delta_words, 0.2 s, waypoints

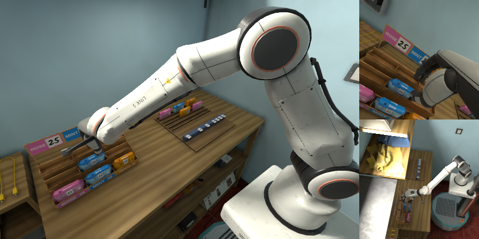R -332 507 487, -17 97 17, -65 -24 72, 34, tips 21 39 176, 34 94 178, 9 94 178, -14 56 91, -30 56 81. Base. Camera 1493, 2 59 81, 100 -4 0

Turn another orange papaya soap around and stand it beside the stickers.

R right 40 down 6 away 47 tipaway 0 close 1t500500500i500499500m500500500r500501502l500500502 B500500500
